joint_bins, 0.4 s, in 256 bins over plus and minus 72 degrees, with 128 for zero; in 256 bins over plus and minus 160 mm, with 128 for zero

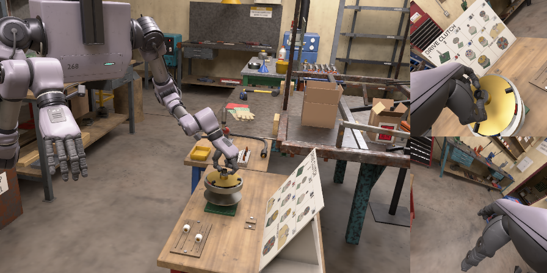R joints 24 16 127 -163 112 -169, 476 -198 399, 0 0 -100, 100 0 0, 96, tips 15 -12 123, 26 105 124, 5 106 125, -16 106 122, -40 102 103. L joints -32 28 121 -3 -58 48, 317 406 149, 0 -1 -100, -90 -43 1, 13, tips 16 -26 108, 23 -66 109, 5 -43 74, -11 -40 65, -27 -37 59. Torso joints 619. Base. Camera 1279 -399 778, -75 55 -36, 58 82 4

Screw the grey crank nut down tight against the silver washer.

128 128 128 128 128 128 255 128 128 128 128 128 128 128 128 128 128 128 128 128 128 128 152 99 115 90 80 177 33 128 127 128 128 129 128 128 128 128 128 128 128 128 128 128 128 128 128 128
